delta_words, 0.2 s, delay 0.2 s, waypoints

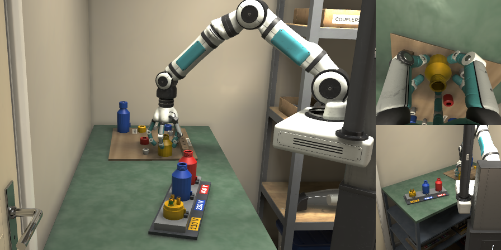R -69 520 1563, 0 100 0, -86 0 51, 69, tips 0 -42 147, 40 -13 147, 25 34 147, -25 34 147, -40 -13 147. Base. Camera 581, 1 27 96, 100 -4 0

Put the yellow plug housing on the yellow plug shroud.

R down 12 near 1 tipaway 0 close 28t500509500i492503500m495493500r505493500l508503500 B500500500
